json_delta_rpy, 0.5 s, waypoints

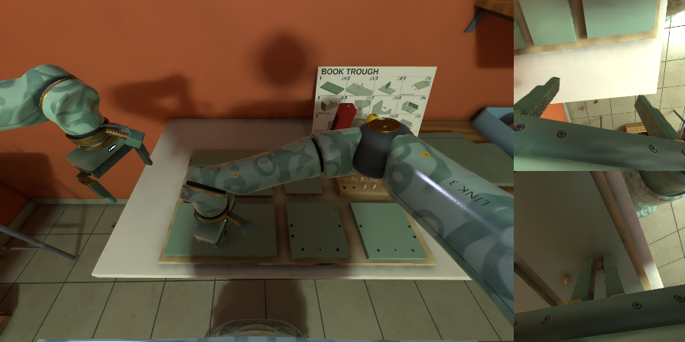R 346 90 66, 0 0 -100, -96 27 0, 14. L 436 307 185, 0 -1 -100, -94 34 -1, 110. Base. Head 0 50. Camera 149 1 555, 64 0 -77, 0 -100 0

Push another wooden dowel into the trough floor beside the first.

{"right": {"position": {"x": 0.0, "y": 0.4, "z": 12.4}, "rotation": {"roll": 0.0, "pitch": 0.1, "yaw": 0.0}, "grip": 0.00}, "left": {"position": {"x": 0.0, "y": 0.1, "z": 0.0}}, "base": {"forward": 0.1, "left": -0.1, "turn_left": 0.0}}
